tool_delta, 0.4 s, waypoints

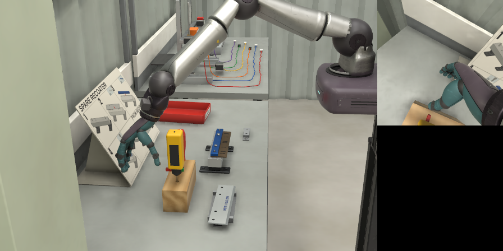R -159 628 1204, 19 94 -28, -96 24 15, 86, tips 15 -4 124, 21 98 125, 4 97 125, -12 98 122, -28 98 106. Base. Camera 752, -1 39 92, 100 3 0

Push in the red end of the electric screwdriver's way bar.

R487485520502500499499t500500500i500500500m500500500r500500500 B500500500
